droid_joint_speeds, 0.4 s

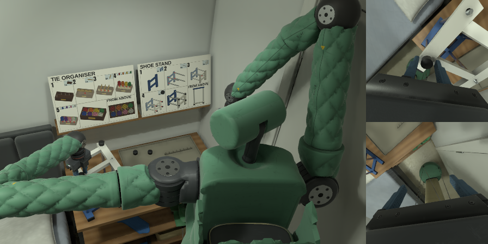R joints 165 -1 -147 139 -14 29 -135, 444 -15 581, 0 0 -100, 0 -100 0, 110. L joints 89 102 -110 124 78 -72 80, 442 633 307, 0 0 -100, 83 -56 0, 40. Torso joints 933. Base. Camera -689 285 1579, 77 -7 -64, -4 -100 7

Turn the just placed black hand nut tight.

[-0.01, 0.00, 0.00, 0.00, 0.00, 0.00, 0.00, 0.00, 0.10, 0.00, -0.09, -0.01, 0.01, -0.02, 1.64, 0.64, 0.002, 0.000, 0.000, 0.000]
